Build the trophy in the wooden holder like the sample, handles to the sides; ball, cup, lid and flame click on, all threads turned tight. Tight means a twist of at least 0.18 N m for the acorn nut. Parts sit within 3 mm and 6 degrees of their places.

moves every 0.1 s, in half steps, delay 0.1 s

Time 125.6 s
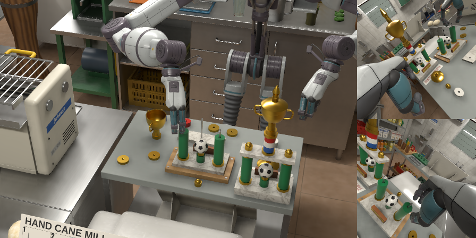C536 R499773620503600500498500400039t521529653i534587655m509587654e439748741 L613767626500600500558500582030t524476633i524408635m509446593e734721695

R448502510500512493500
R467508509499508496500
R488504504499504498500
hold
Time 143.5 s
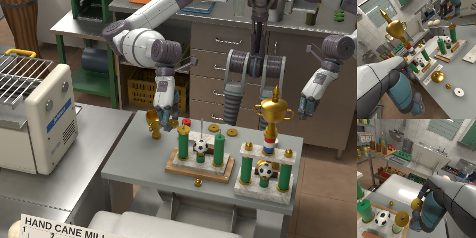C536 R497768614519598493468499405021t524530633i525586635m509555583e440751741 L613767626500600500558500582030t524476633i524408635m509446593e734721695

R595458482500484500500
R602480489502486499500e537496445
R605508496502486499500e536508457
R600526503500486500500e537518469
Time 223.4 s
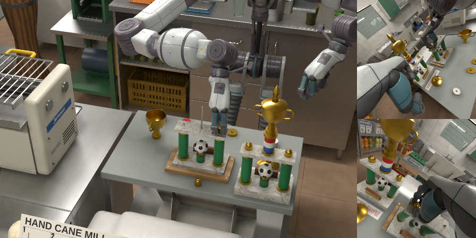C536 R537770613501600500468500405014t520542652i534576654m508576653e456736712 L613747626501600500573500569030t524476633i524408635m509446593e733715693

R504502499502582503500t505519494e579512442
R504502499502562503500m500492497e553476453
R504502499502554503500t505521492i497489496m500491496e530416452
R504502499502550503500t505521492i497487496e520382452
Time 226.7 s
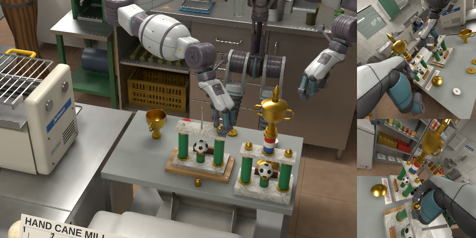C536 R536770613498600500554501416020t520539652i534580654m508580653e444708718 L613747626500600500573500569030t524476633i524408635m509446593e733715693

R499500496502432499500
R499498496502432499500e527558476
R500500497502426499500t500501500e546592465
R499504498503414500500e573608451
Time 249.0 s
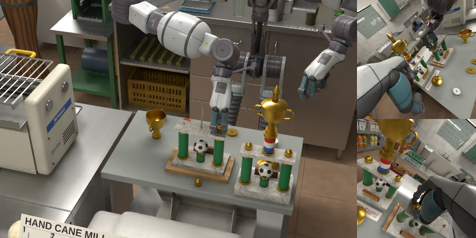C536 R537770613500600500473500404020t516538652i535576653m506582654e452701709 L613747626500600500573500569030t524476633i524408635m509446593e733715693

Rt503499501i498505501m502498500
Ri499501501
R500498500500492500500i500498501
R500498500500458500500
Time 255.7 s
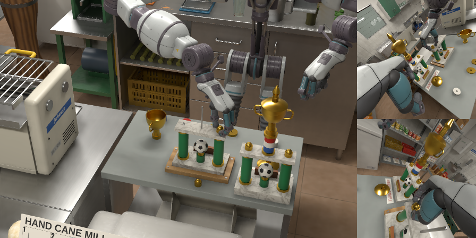C536 R536770613500600500556500417027t521535653i533582655m509582654e444696717 L613747626500600500573500569030t524476633i524408635m509446593e733715693

R500500500
hold
Rt500501500i500498500m500498500
Rt500504500i500495500m500495500
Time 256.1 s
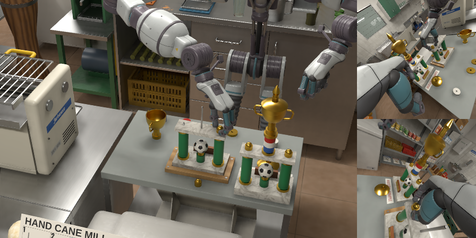C536 R536770613500600499556500417027t521535653i533582655m509582654e444695717 L613747626500600500573500569030t524476633i524408635m509446593e733716693

R498502501i500495500
Rt500504500i500495500m500495500
Rt500504500i500499500m500499500
R500500500501500502500t500501500
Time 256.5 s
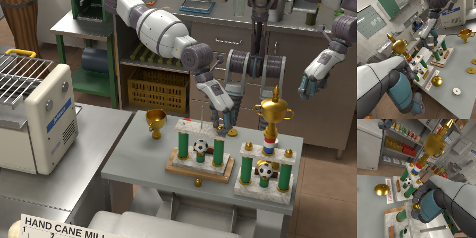C536 R536770613500600499556500417018t521539653i534577655m509577655e444695717 L613747626500600500573500569030t524476633i524408635m509446593e733716693

Rt502516495i499490497m500492496
Rt504531488i497482494m499484493
Rt505541481i496477491m499479490
R500500500
Ri497478491m499479490
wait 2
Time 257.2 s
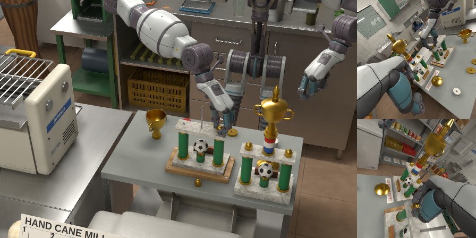C536 R536770613499600500556500417013t521542653i535575654m510576654e444695717 L613747626500600500573500569030t524476633i524408635m509446593e733716693

hold
R501500502502504499500
R504500502502520499500
R504500502500536500500
R504500502500544500500
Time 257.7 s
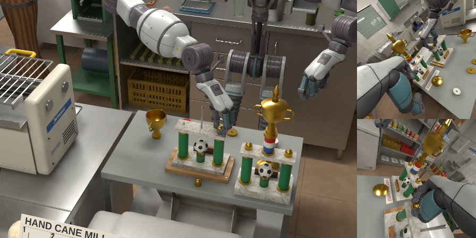C536 R536770613500600500550500414013t521542653i536574654m511576654e444695717 L613747626500600500573500569030t524476633i524408635m509446593e733716693

R503502500500548500500t508540481i495480492
R503500500500548500500
R500500500500548500500t513539482i495482493m496476489e517494483
R500500500500548500500t516539482m495475488
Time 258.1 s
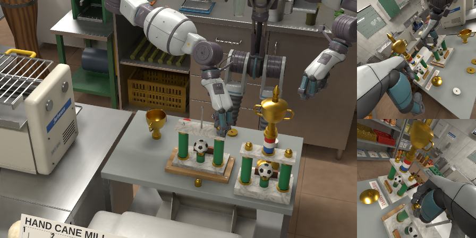C536 R537770613500600500519500402012t514543652i536572654m512578655e446694715 L614747626500600500573500569030t524476633i524408635m509446593e733716693

R500500500500548500500
R498502501500550500500t520539482m496473487
R500500500500544500500i494483492m500477489e526494472
R502500499501526502500t520538482i494481491m499479489
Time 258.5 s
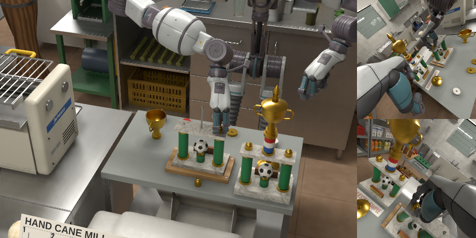C536 R536770613500600500484500401009t512544651i536572654m508575654e450694711 L613747626500600500573500569030t524476633i524408635m509446593e733715693

R503500500501510502500
Rt522539482
hold
Rt513527489i495485494m502486493
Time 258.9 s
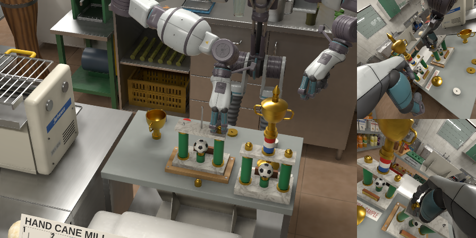C536 R537770613500600500473500404009t516544651i536573654m505574653e452693709 L614747626500600500573500569030t524476633i524408635m509446593e733716693

R502500496t501507498i497494498m501501501
Rt496498500i498497499m500506503
Rt496497500i498497499m500507503
Ri498498499
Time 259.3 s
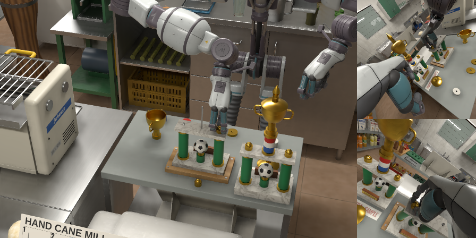C536 R536770614499600500472500404008t518545652i538577655m506568651e452693709 L613747626500600500573500569030t524476633i524408635m509446593e733716693

Rt499498500m500508503
Rt499496500i499500499m499512503
Rt502493501i498503499m500517503
Rt504494501i498504499m502514501
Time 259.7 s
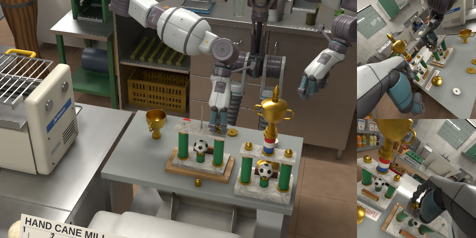C536 R536770613499600500472500404015t515541652i537577654m505575653e453693708 L613747626500600500573500569030t524476633i524408635m509446593e733716693

Rt504496501i497504500m503505500
Rt503498501m503498500
Rt502499501i499500501m502494500
R500498500500492500500m501496500
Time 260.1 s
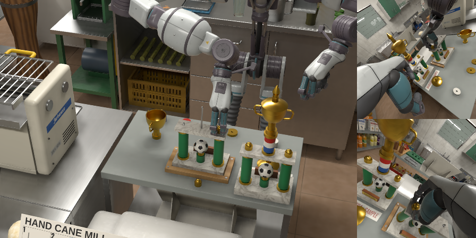C536 R537770613500600500472500404028t520535653i534582654m508585654e453693708 L613747626500600500573500569030t524476633i524408635m509446593e733716693

R500498500500460500500t501500500
R497500500500428500500e464494540
R494500499500418500500e468480538
R494496499500428497500
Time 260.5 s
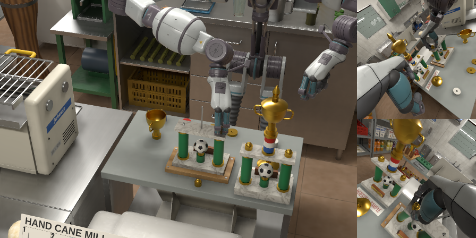C536 R537770613499600500500500400026t521535653i534581655m509582654e449693713 L614747626500600500573500569030t524476633i524408635m509446593e733716693

R497502500502436499500
R499502498502438499500
R499500496500454497500e495504506
hold
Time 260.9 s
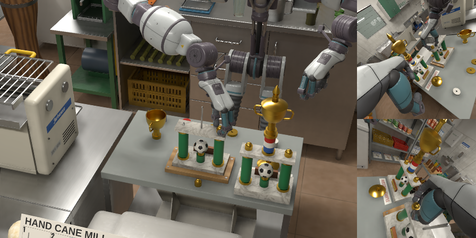C536 R536770613498600500548501412026t521535653i534581655m509582654e445692717 L613747626500600500573500569030t524476633i524408635m509446593e733716693

R500498500499496498500
hold
Ri500499500
Rt500503500i500496500m500496500
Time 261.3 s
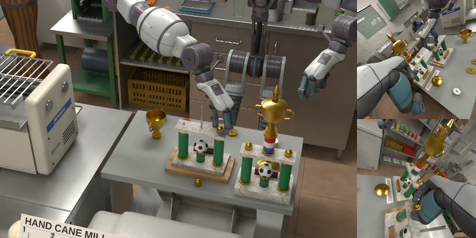C536 R536770613499600499556500417026t521535653i534581655m509582654e445692717 L613747626500600500573500569030t524476633i524408635m509446593e733716693

Rt500505500i500495500m500495500
R500502500i500494500m500495500
Rt500504500i500499500m500501500
Rt501508498i499495498m500496498
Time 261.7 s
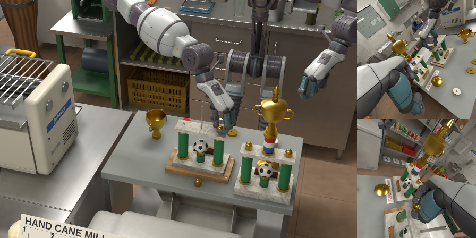C536 R536770613500600499556500417019t521539653i534577655m509578655e445692717 L613747626500600500573500569030t524476633i524408635m509446593e733716693

Rt503523492i498488496m499488495
Rt505537484i497480493m499481492
Rt505539482i496479492m499479491
Rt506539482i496480492m499479490
R500500500i496480492
hold
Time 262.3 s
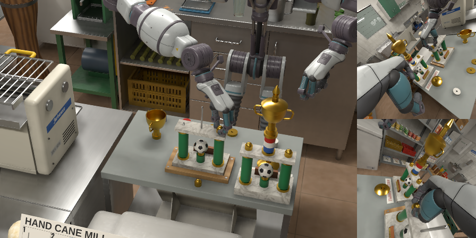C536 R536770613500600499556500417013t521542652i535574654m510577654e445692717 L613747626500600500573500569030t524476633i524408635m509446593e733716693

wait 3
R500500500502512499500
R500500500502530499500
R502500499500542500500
R502500499501546502500
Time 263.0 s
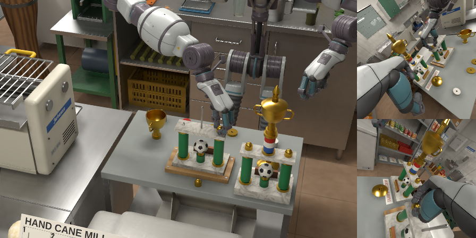C536 R536770613500600500547500412013t520542652i535573654m510577654e445691717 L613747626500600500573500569030t524476633i524408635m509446593e733716693

R500500500501548502500
R499500498498548501500t512539482i496483493m497476489e514494485
R497500500498548501500
R497500500500550500500t517539482m497474488
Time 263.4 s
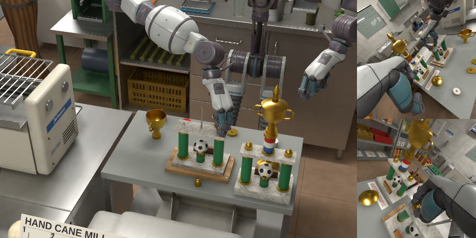C536 R537770613500600500515500401012t513543652i535570653m510579655e447690715 L614747626500600500573500569030t524476633i524408635m509446593e733716693

R496500498500550500500e526496474
R494502499500550500500t516538482i496488495m497472486
R492510499501538502500t510533484i498497498m496469483
R490510500t507531486i498492497m497467484
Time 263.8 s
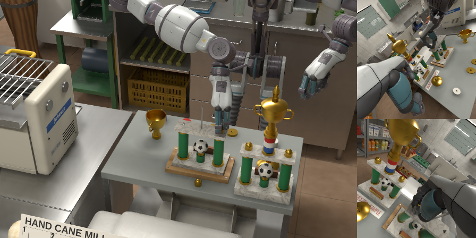C536 R538769613501600499481499402003t523549650i532561650m510582657e452690710 L614747626500600500573500569030t524476633i524408635m509446593e733715693

Rt507531485i498491496m499469485
Rt507530487i498493497m498474489
R491512501503502500500t506527489i498495498m497476490
Rt505522491i499497499
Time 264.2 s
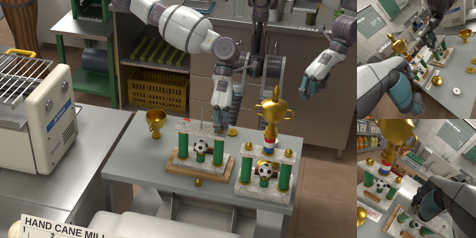C536 R538769613500600499473499404001t523548651i532560650m511579655e454690708 L614747626500600500573500569030t524476633i524408635m509446593e733715693

Rt505517494i499499499m497478491
R488514501t502509497m499489496
R486514500t500501500i500501500m501500500
Rt500500499m501501500
Ri500501500m501501500
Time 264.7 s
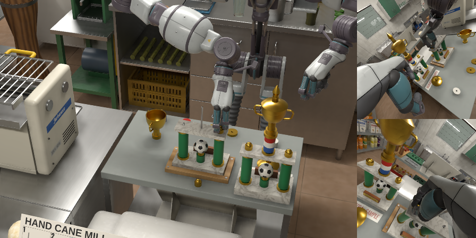C536 R538769613500600499473499404003t522547652i532561650m510579655e454690708 L614747626500600500573500569030t524476633i524408635m509446593e733715693

R484512499503476500500t500500499i500502500m500501500e483500517
R484512499503438500500t501499500i500503500m500502500e464498535
R483512500503420500500t500494501i501509502m500506501e463486541
R483510500503426500500t498489502i501517504m500507500e472486532
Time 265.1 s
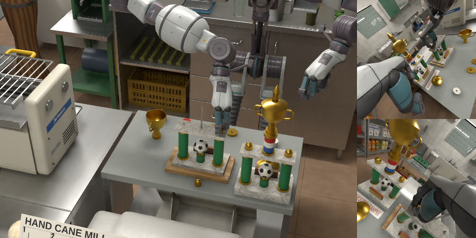C536 R538769613500600500493499400006t524545651i533562650m510582655e450689711 L614747626500600500573500569030t524476633i524408635m509446593e733716693

R484510499501434502500t496487502i500520504m499503500e482496523
R489512495500438500500t498493501i500519503m499499499e486506515
R491508494500450500500t499499501i499515503m499497500
R497502495500472497500t500501500i500503501m500496500
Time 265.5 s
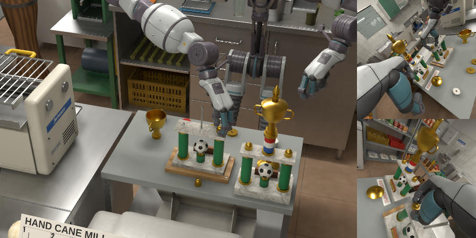C536 R536770613499600500543500410031t521533653i534583654m509586655e446687716 L613747626500600500573500568030t524476633i524408635m509446593e733715693

Ri500501500m500499500
Ri500495500m500497500
Rt500503499i500497499m500498499
Rt501513497i500492498m500493498
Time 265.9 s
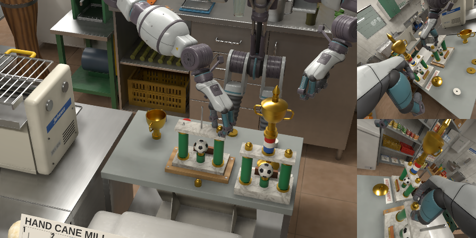C536 R535770612500600500554500416031t522535653i533587655m509583655e445689717 L613747626500600500573500569030t524476633i524408635m509446593e733715693

Rt500500501i500497500m500499500
R500504500t500501500i500499500m500499500
R500504500t500505498i500497499m500498499
Rt500496500i500499500m500502500
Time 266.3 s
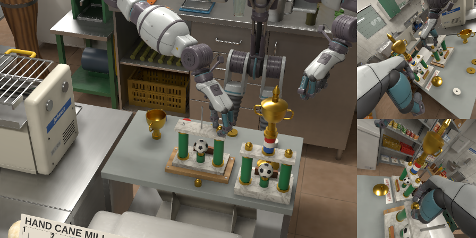C536 R535770612500600500553500416022t522538653i533582654m509580654e445689717 L613747626500600500573500569030t524476633i524408635m509446593e733715693

Rm500502501
Rt500493502
Rt500498501i500500501
Rt500503500i500497500m500496500
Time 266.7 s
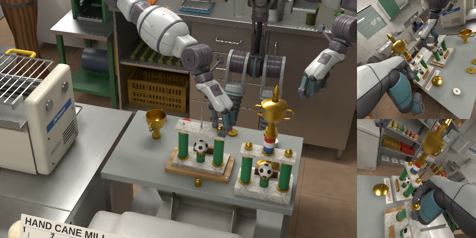C536 R535770612500600500554500416026t522535653i533581654m509581654e445689717 L613747626500600500573500569030t524476633i524408635m509446593e733715693

Rt500505500i500495500m500495500
Rt500505500i500497500m500495500
R500504500t500505500i500499500m500495500
Rt500504500m500501500
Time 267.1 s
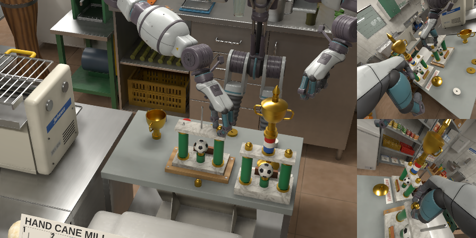C536 R535770612500600500553500416019t522539653i534579655m509576655e445689717 L613747626500600500573500569030t524476633i524408635m509446593e733716693

Rt500505500m500501500
Rt501512496i499491498m499493497
Rt503527489i498483494m499484493
Rt505539481i497476491m498477489
Rt505540481
hold
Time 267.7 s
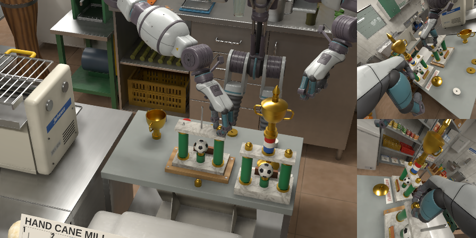C536 R535771612500600500554500416013t521542652i535577654m508574654e445689717 L613747626500600500573500569030t524476633i524408635m509446593e733716693

Rm501481491
hold
hold
R503502500501500502500
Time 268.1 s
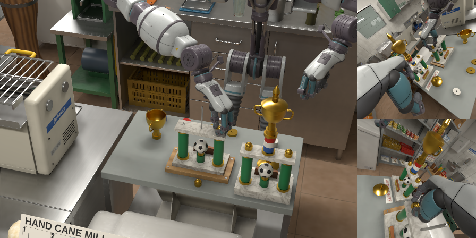C536 R535771612500600499554499416011t522543652i537576654m508572654e445689717 L613747626500600500573500569030t524476633i524408635m509446593e733716693

hold
R503504500501512502500
R503504500500528500500
R503502500500538500500
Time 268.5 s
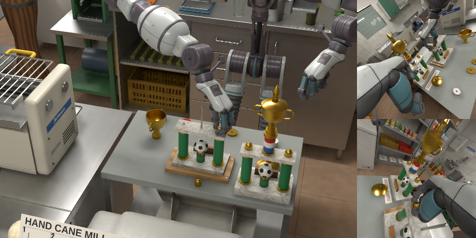C536 R535771612499600499548500412011t521543652i537576654m508573654e446688717 L613747626500600500573500569030t524476633i524408635m509446593e733716693

R503502500502544499500e510488490
R503502500502548499500t508538482i493479492m499481490
R502502499500550500500
R502502499501550502500
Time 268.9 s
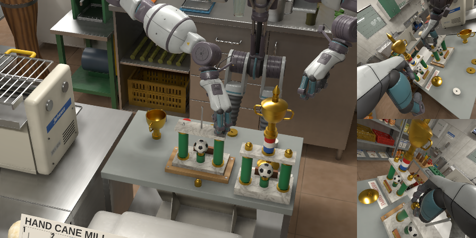C536 R535771613500600500518499402010t516544652i535576654m508572654e447687715 L613747626500600500573500569030t524476633i524408635m509446593e733716693

R502502499501548502500t513537483i495478491e526496474
R502502499501532502500
R500502500501514502500t518537483
hold
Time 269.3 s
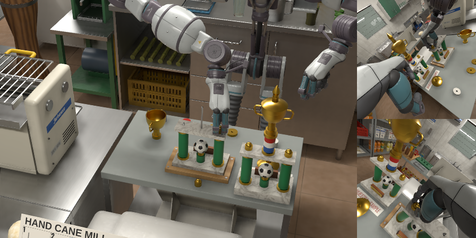C536 R536771613500600499491499400009t511545651i534575654m507572653e450687712 L614747626500600500573500569030t524476633i524408635m509446593e733715693

Rt520537483
Rt518532486i497482493m500485492
Rt508514496i498492498m500493497
Rt499500500i499500500m499500500
Rt500499500i499501500m500501500
hold
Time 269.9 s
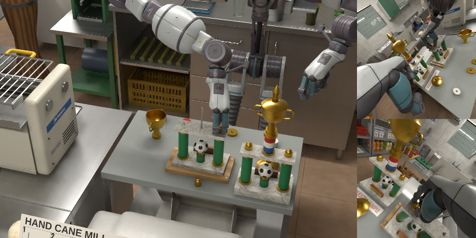C536 R536771613500600499491499400011t511544651i534576654m507573654e451687711 L613747626500600500573500569030t524476633i524408635m509446593e733715693

Rt501500500i500501500m500501500
Rt501498500i500503500m500502500
Rt504492500i500507500m500506500
Rt508490501i499510500m501509500
